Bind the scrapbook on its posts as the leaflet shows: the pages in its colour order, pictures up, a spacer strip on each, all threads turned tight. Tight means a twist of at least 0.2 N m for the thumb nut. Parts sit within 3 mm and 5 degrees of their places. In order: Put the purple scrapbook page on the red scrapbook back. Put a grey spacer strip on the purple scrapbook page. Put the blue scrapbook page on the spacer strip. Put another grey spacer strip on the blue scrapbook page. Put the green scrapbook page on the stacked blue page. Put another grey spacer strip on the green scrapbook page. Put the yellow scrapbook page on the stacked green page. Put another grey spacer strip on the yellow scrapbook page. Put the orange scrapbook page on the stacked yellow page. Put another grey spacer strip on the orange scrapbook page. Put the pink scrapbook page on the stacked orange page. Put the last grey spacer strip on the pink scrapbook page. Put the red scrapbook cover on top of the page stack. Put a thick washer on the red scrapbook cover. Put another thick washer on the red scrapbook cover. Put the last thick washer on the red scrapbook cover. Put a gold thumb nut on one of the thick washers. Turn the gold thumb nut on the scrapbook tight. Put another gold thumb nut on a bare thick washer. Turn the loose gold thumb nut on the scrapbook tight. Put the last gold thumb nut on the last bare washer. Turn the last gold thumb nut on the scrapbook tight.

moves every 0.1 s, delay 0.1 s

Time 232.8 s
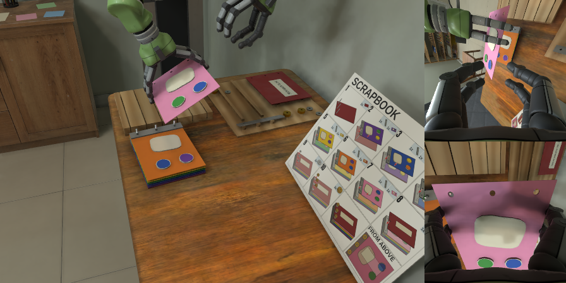C537 R472624472536592513586461532126t518412637i518584639m482584639r482412637e430573539 L511589471443577472562563547040t518528647i518472646m482472647r482528647e527558561

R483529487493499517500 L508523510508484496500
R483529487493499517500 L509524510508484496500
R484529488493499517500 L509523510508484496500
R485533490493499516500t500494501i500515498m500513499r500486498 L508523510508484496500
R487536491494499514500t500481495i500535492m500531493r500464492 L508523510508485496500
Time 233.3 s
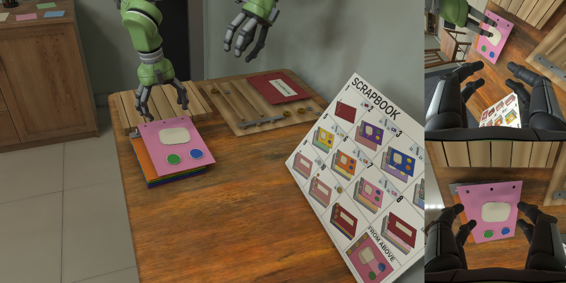C537 R463639465510599504592489537091t518438647i518545650m482549649r482456650e433577537 L515601475456584469550551570040t518528647i518472646m482472647r482528647e524564567

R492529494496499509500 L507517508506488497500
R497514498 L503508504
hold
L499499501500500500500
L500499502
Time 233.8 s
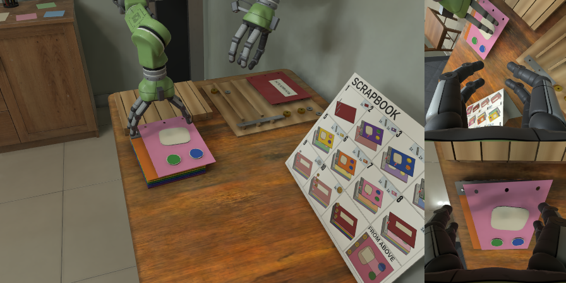C537 R460649463500600500593500538126t518418642i518582642m482582642r482418642e435580536 L518607477463588470541545579040t518528647i518472646m482472647r482528647e523566570

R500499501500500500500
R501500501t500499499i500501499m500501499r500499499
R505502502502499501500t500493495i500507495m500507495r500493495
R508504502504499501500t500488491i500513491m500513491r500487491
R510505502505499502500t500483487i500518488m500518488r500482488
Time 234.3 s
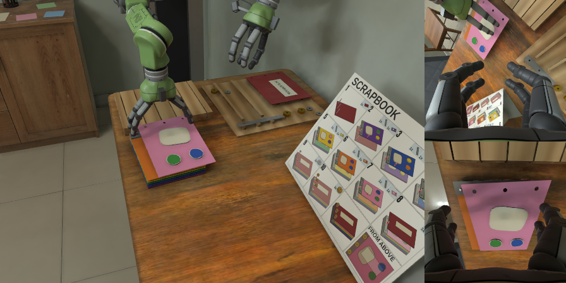C537 R461650463499600502592500539126t518414639i518585639m482585640r482415640e436580535 L518607477463588470541545579040t518528647i518472646m482472647r482528647e523566570

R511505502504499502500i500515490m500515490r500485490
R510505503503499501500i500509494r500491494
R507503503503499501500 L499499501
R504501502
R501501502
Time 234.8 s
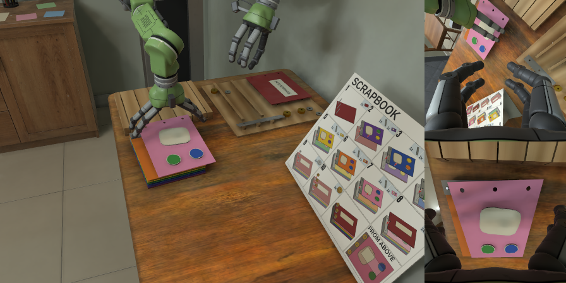C537 R466652464496599509592500540126t518399627i518600630m482601629r482399629e440576529 L518607477463588470541545579040t518528647i518472646m482472647r482528647e523566570

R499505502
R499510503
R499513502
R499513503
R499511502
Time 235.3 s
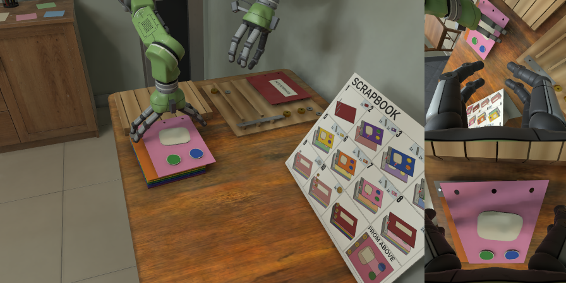C537 R466657464496599510592500540126t518399627i518600630m482601629r482399629e440576529 L518607477463588470541545579040t518528647i518472646m482472647r482528647e523566570

R500508502
R500504502
hold
hold
Rt500504503i500495503m500495503r500505503
Rt500509508i500489507m500489507r500511507
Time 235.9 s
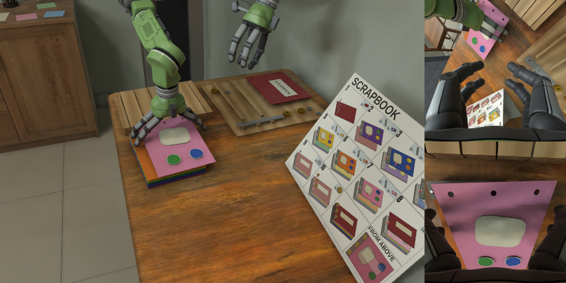C537 R466660465496599509592500540126t518399627i518600630m482601629r482399629e441577528 L518607477463588470541545579040t518528647i518472646m482472647r482528647e523566570

Rt500512510i500487509m500487509r500513509
Rt500512510i500488508m500488508r500512508
Rt500507505i500490506m500490506r500510506
Rt500501500i500495502m500496502r500505502
R499500502t500511505i500479509m500479509r500521509
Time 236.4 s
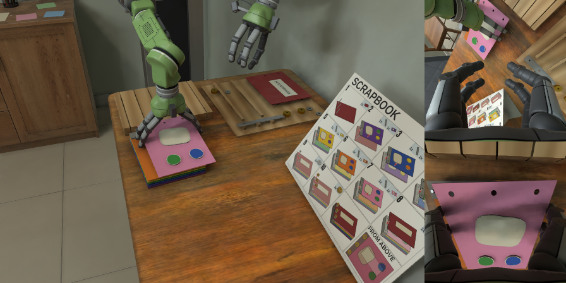C537 R466660465496599509592500540126t518411637i518588638m482588638r482411637e441577528 L518607477463588470541545579040t518528647i518472646m482472647r482528647e523566570

Rt500523509i500462512m500462512r500539513
Rt500531511i500450512m500450512r500551513
Rm500452511
Rr500550512
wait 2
R499497502
R499492501
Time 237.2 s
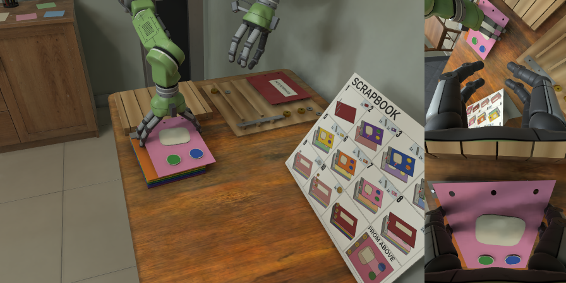C537 R466660464496600509592500540126t518414638i518585639m482585639r482413638e441577528 L518607477463588470541545579040t518528647i518472646m482472647r482528647e523566570

R496490499498501499500
R492491498496501498500
R488495498495501498500
R487497497495501498500
R489500498496501498500
